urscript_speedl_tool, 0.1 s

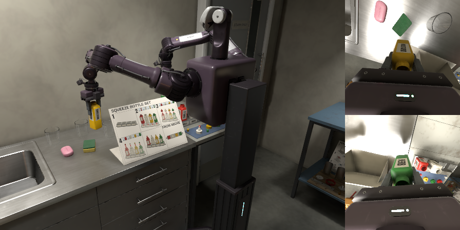R -35 470 1527, -1 100 -1, 59 1 81, 46. L -405 506 1220, -1 100 -1, 59 1 81, 46. Base. Camera 751, 1 39 92, 100 -1 0

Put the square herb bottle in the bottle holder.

speedl(in_tool([0.001, -0.007, -0.001, 0.00, 0.00, 0.00]), a=5) # right
rq_move(167) # right
speedl(in_tool([0.001, -0.006, 0.002, 0.00, 0.00, 0.00]), a=5) # left
rq_move(167) # left
set_base([-0.024, -0.219, -0.23])
